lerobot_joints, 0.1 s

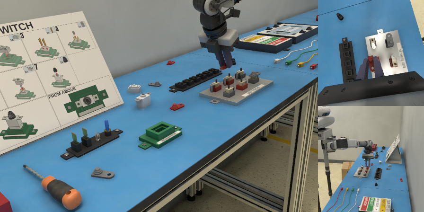R joints 56 108 -93 125 -88 102 156, 633 -56 79, 1 -46 -89, -100 -2 -1, 16. Torso joints 556. Base. Camera 76 815 379, 65 -65 -40, -72 -69 -6
{"j1.pos": 56.3, "j2.pos": 108.5, "j3.pos": -92.9, "j4.pos": 125.1, "j5.pos": -87.6, "j6.pos": 101.9, "j7.pos": 155.9, "grip.pos": 15, "t1.pos": 556.3, "forward.pos": 0.0, "left.pos": 0.0, "turn_left.pos": 0.0}

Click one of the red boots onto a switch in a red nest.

{"j1.pos": 55.8, "j2.pos": 107.9, "j3.pos": -93.5, "j4.pos": 126.6, "j5.pos": -86.5, "j6.pos": 101.9, "j7.pos": 159.6, "grip.pos": 13, "t1.pos": 556.2, "forward.pos": -0.2, "left.pos": 0.0, "turn_left.pos": 0.0}
